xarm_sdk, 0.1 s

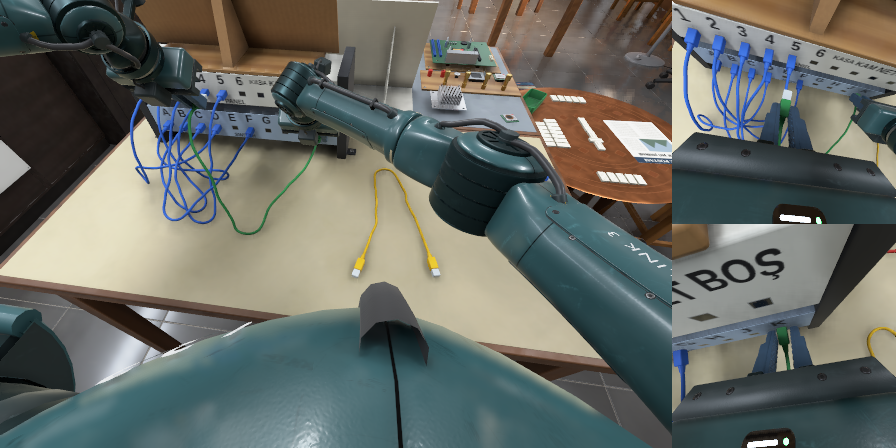R 644 127 75, 60 -1 -80, -1 -100 0, 19. L 553 329 190, 60 0 -80, 0 -100 0, 13. Base. Head 8 52. Camera 104 10 461, 61 9 -79, 14 -99 0
right.set_servo_cartesian([643.7, 127.0, 74.5, 179.7, -36.9, -0.2])
right.set_gripper_position(146)
left.set_servo_cartesian([552.7, 328.7, 190.2, 179.6, -36.6, 0.2])
left.set_gripper_position(100)
base.move(0.0, 0.0, 0.0)
head.move(8.0, 52.0)

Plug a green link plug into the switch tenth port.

right.set_servo_cartesian([639.5, 127.4, 79.5, 179.7, -36.9, -0.1])
right.set_gripper_position(215)
left.set_servo_cartesian([552.6, 328.7, 190.4, 179.6, -36.6, 0.2])
left.set_gripper_position(2)
base.move(0.0, 0.1, 0.0)
